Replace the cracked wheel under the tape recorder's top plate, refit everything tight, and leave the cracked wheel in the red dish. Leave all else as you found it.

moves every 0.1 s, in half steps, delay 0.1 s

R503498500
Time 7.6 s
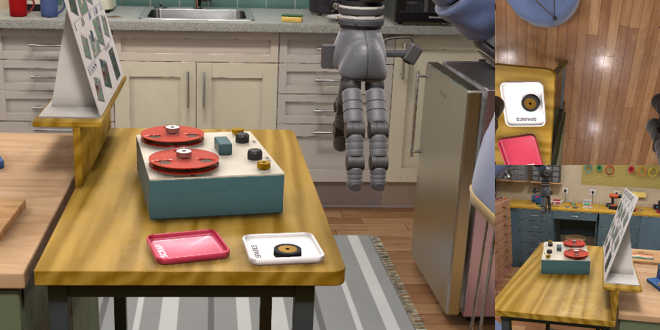C517 R537576520500600500507500400152t500408677i515590678m485590678e526466628

B500502494
B500507480
B500513462
B501518447
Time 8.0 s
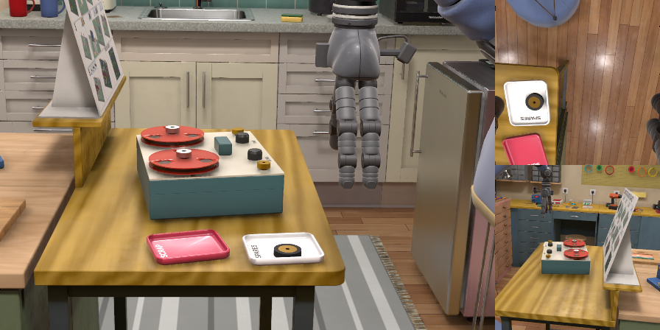C517 R534576523500600500503500400152t500408677i515590678m485590678e527466630

B501520439
B501520439
B501518446
B501514460
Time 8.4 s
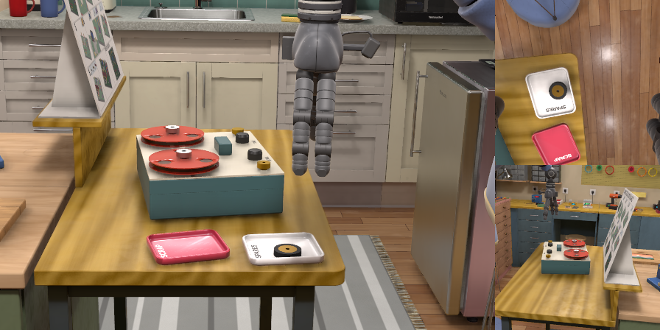C517 R524576537500600499487500401152t500408677i515590678m485590678e534466643

B500508478
hold
hold
hold
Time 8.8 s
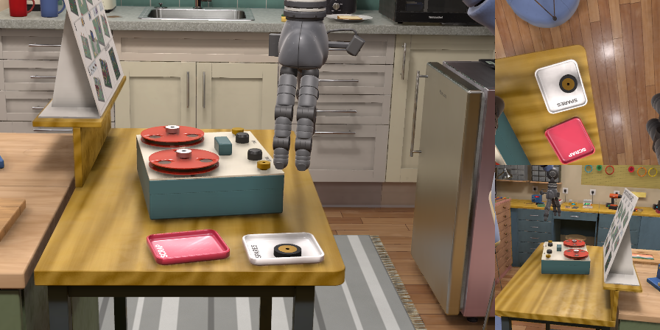C517 R520576541500600499481499402152t500408677i515590678m485590678e538466648

hold
hold
hold
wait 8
R501498506500508500500t500506500i500494500m500494500
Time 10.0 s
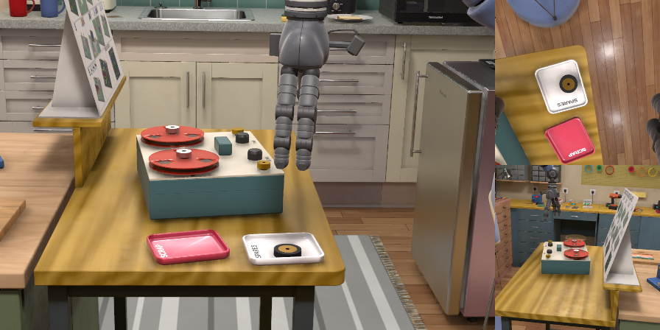C517 R520576541500600499481500402152t500408677i515590678m485590678e538466648

R499498512502514501500t500512500i500488500m500488500
R497498520502518501500t500511500i500489500m500489500e503496515
R496500525500518500500t500510499i500490499m500490499e511488521
R493498532500518500500t500507499i500490499m500490499e518480526
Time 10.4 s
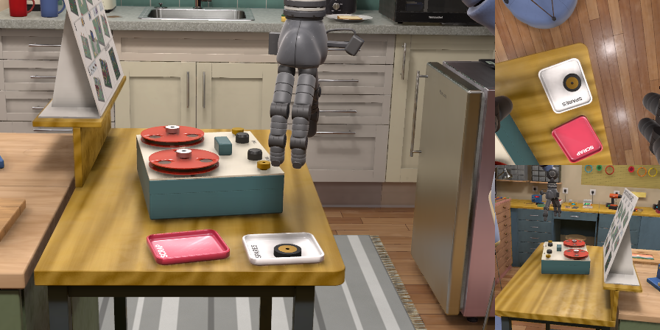C517 R520576544500600500473500404138t500419677i515579679m485579679e538466650

R492498540500518500500t500506500i500489500m500489500e513486533
R493498542500518500500t500506500i500488500m500488500
R490500545500518500500t500507500i500488500m500488500
R490500545500518500500t500508500i500488500m500488500
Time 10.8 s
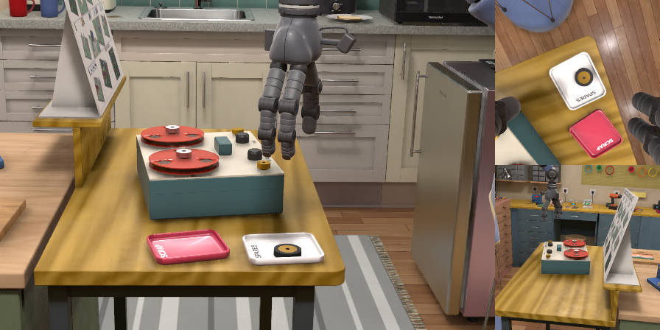C517 R518576552500600500460500408117t500427677i515567678m485567678e541463657

R492498544500518500500t500508500i500488500m500488500
R492498544501516498500t500508500i500488500m500488500
R490498545503516500500t500509500i500488500m500488500e506502538
R492500544502518501500t500509500i500488500m500488500e508502539
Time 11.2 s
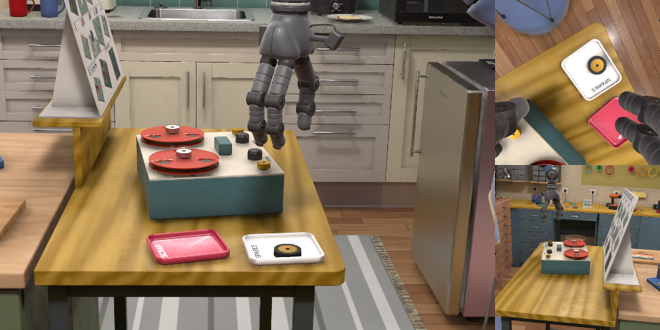C517 R516576562500600499449500414093t500437677i515552678m485552678e541465667

R492498544502518501500t500510500i500488500m500488500e506504542
R490498545500518500500t500509500i500488500m500488500e504508544
R490498545500518500500t500511500i500488500m500488500
R490500545500518500500t500512500i500490500m500490500
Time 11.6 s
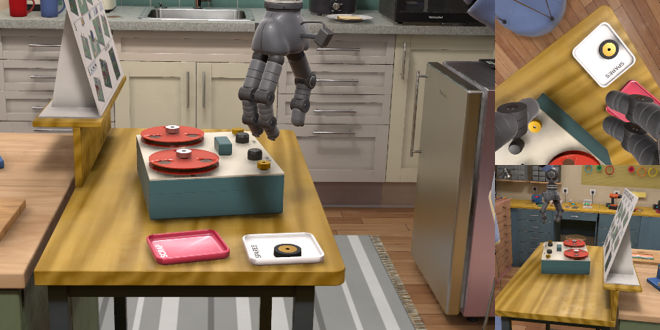C517 R513576572500600500438500421067t500448677i515538678m485538678e542465676

R490498545503518500500t500512500i500495500m500495500
R492498544503518500500t500512500i500497500m500497500
R490498543500518500500t500512500e512504537
R490500543500518500500t500508498i500492498m500492498e523488533
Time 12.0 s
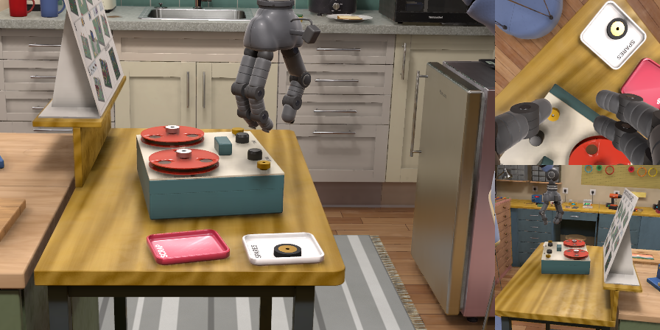C517 R511576582500600500428500430044t500462677i515529678m485529678e544467684

R490498543500518500500t500503500i500499500m500499500e532476524
R495498536502516501500t500507498i500495499m500495499e525484524
R496498532502518501500t500517495i500489497m500489497e512500527
R494500528500518500500t500500501i500502501m500502501e505508526
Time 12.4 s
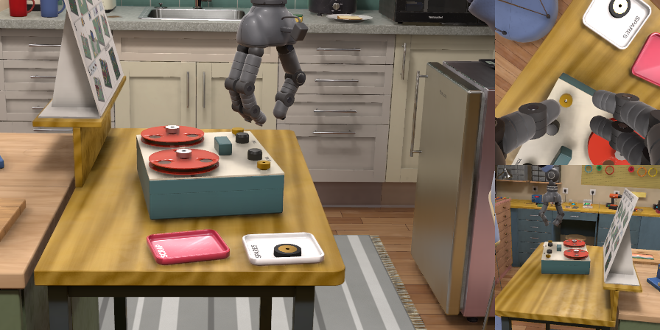C517 R509577591500600500420500440032t500471676i515525677m485525677e549463690

R495502524500516500500t500495502
R498502516500512500500i500508502m500508502
R500502510
hold
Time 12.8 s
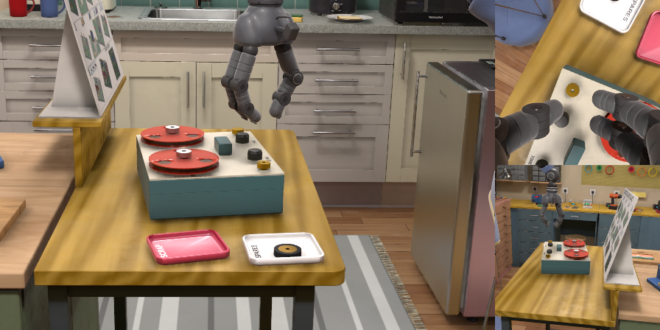C517 R507577597500600499414500450031t500472676i515526678m485526678e550465695

hold
hold
hold
hold
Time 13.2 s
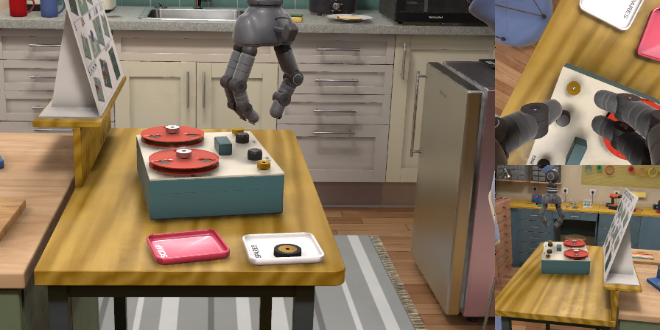C517 R507578597500600500413500450033t500472676i515527678m485527678e550465696

R502496497
hold
hold
hold
R506516499t500502500i500498500m500498500
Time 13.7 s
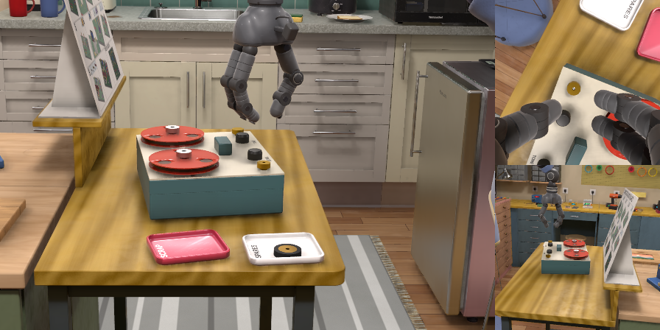C517 R507577597500600500413500450033t500472676i515527678m485527678e551465696

R510538503t500507498i500494498m500494498
R512554504t500503499i500498499m500498499
R510558503t500499500i500500501m500500501e478530503
R507556500t500497501i500502501m500502501
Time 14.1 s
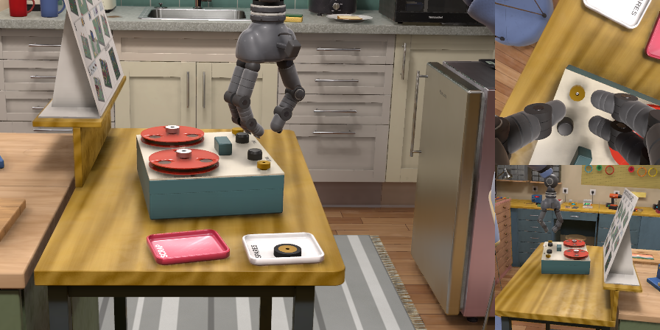C517 R509586598500600500413500450025t500476675i515524677m485524677e548469697

R504552498
R504540498t500499501
R502526497
R502510497
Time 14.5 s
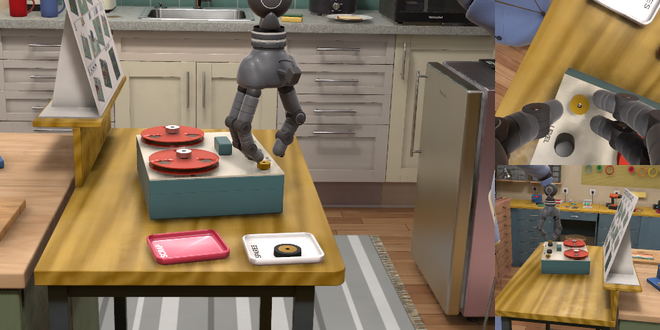C517 R509596598500600500413500450030t500473676i515525678m485525678e543474697

hold
R501498498
R501498498
hold
R501498498
R501500498
R501504498
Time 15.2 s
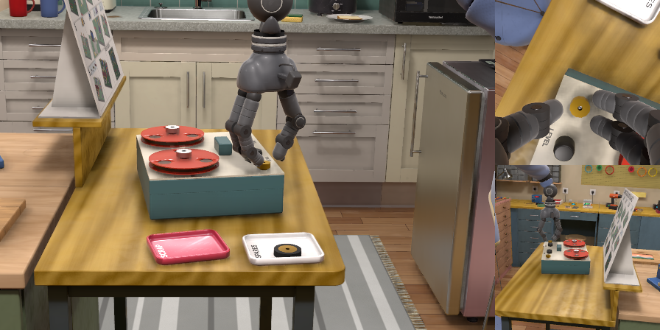C517 R509597598500600500413500450030t500473677i515525678m485525678e543475697

R501506498
R502508497
R502508497
R502506497
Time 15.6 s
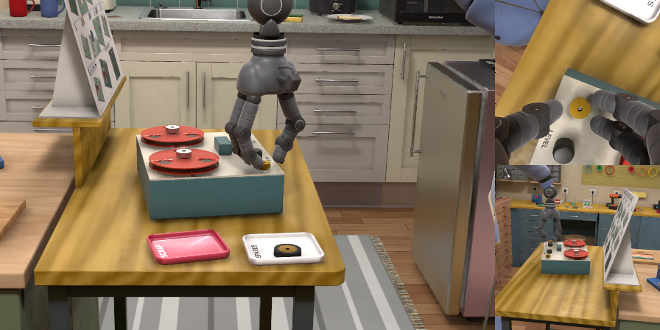C517 R509599599500600500413500450030t500473677i515525678m485525678e542476697

R501506498
R501506498
R501508498e498502493
R501498498e499504502
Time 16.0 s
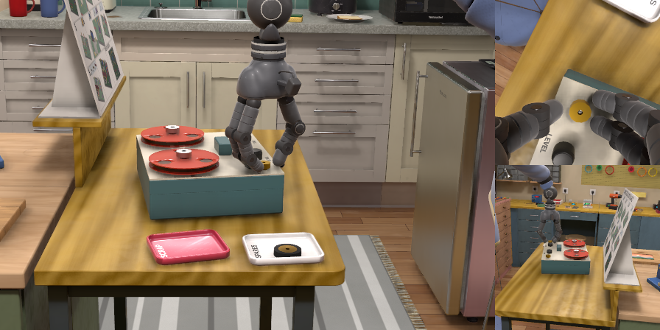C517 R509600599500600500413500450030t500473677i515525678m485525678e541477697

hold
hold
hold
hold
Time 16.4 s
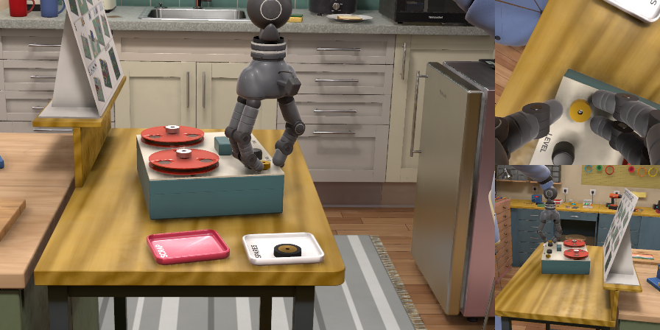C517 R509600599500600500413500450030t500473677i515525678m485525678e541477697

hold
R502500497
R502502497
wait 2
R500498500500498500500t500505500i500496500m500496500
R500496500500496500500
R500496500502494501500t500505500i500496500m500496500
